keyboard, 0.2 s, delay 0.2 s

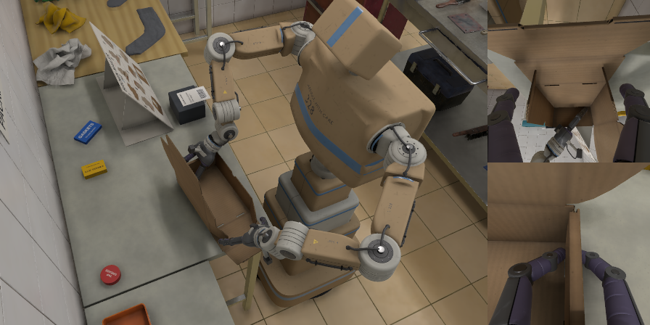R -156 1168 811, -61 72 -33, -52 -4 85, 5, tips 0 -10 145, 0 11 146. L 50 1140 589, -34 77 54, -85 0 -53, 126, tips 0 76 145, 0 -76 146. Base. Camera 1189, 4 80 60, 100 -5 0

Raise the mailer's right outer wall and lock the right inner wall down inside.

R> f2 x4 thumb 0 2 -1 index 0 -3 -2 L> a1 w1
